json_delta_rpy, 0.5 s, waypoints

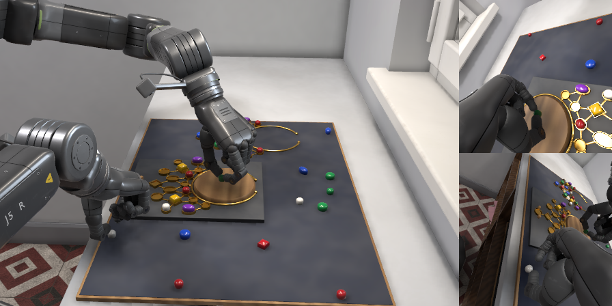R 359 -100 21, 0 0 -100, 34 94 0, 7, tips 17 31 106, 18 63 108, 6 43 74, -10 40 66, -22 39 59. L 521 23 39, 1 0 -100, -73 68 0, 1, tips 18 -35 106, 18 -57 108, 6 -45 64, -10 -42 57, -22 -42 52. Base. Camera 556 -702 491, -3 88 -48, 100 4 1

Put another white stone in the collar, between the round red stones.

{"right": {"position": {"x": -0.6, "y": -0.3, "z": -0.4}, "rotation": {"roll": -0.1, "pitch": 0.2, "yaw": 0.1}, "grip": 0.07, "thumb": {"thumb_x": -0.1, "thumb_y": -0.2, "thumb_z": 0.0}, "index": {"index_x": -0.1, "index_y": -0.2, "index_z": -0.1}, "middle": {"middle_x": -0.1, "middle_y": 0.5, "middle_z": -0.1}, "ring": {"ring_x": -0.2, "ring_y": -0.3, "ring_z": -0.2}, "little": {"little_x": 0.0, "little_y": 0.0, "little_z": 0.2}}, "left": {"position": {"x": -48.6, "y": -31.0, "z": -7.5}, "rotation": {"roll": -0.2, "pitch": 0.3, "yaw": 8.5}, "grip": 0.00, "thumb": {"thumb_x": 0.8, "thumb_y": -6.8, "thumb_z": -3.1}, "index": {"index_x": 1.0, "index_y": 6.0, "index_z": -3.3}, "middle": {"middle_x": 0.0, "middle_y": -0.1, "middle_z": -1.6}, "ring": {"ring_x": 0.0, "ring_y": -0.8, "ring_z": -1.6}, "little": {"little_x": 0.0, "little_y": 0.0, "little_z": -0.8}}, "base": {"forward": 0.1, "left": -0.1, "turn_left": 0.0}}
